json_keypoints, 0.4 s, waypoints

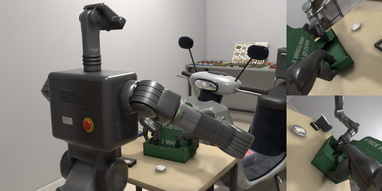R 457 -116 827, 17 42 -89, -17 91 39, 54, tips 14 13 124, 24 85 125, 6 81 125, -10 40 64, -21 39 58. L 451 71 814, 0 0 -100, -10 99 0, 3, tips 15 -33 124, 25 -51 125, 6 -51 124, -10 -43 56, -22 -41 51. Base. Camera -787 -795 1407, 79 58 -22, 58 -81 -4
{"right": {"points": [436.7, -165.9, 934.3, 463.6, -149.8, 812.6, 450.9, -82.3, 841.5], "thumb": [13.6, 13.4, 124.0], "index": [23.6, 85.3, 124.9], "middle": [6.3, 80.6, 124.7], "ring": [-9.6, 40.2, 64.2], "little": [-21.3, 39.5, 58.0]}, "left": {"points": [451.1, 70.5, 934.0, 450.0, 82.1, 814.0, 452.4, 59.2, 813.9], "thumb": [15.1, -33.1, 123.8], "index": [24.6, -50.8, 124.6], "middle": [6.0, -51.5, 124.2], "ring": [-9.7, -42.5, 56.2], "little": [-21.9, -40.7, 51.2]}, "base": [0.0, 0.0, 0.000]}

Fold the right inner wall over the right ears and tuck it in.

{"right": {"points": [428.3, -155.1, 930.3, 461.6, -142.8, 812.2, 452.0, -89.6, 828.6], "thumb": [16.2, 21.9, 123.1], "index": [23.6, 82.3, 125.1], "middle": [6.2, 74.9, 124.5], "ring": [-9.7, 40.1, 63.8], "little": [-21.1, 39.6, 57.6]}, "left": {"points": [450.5, 69.9, 930.9, 450.0, 79.8, 810.9, 452.0, 59.9, 810.9], "thumb": [19.9, -70.5, 104.2], "index": [18.8, -34.5, 116.3], "middle": [4.2, -35.4, 113.9], "ring": [-9.9, -41.8, 56.7], "little": [-21.5, -40.7, 51.1]}, "base": [-0.1, 0.1, 0.000]}
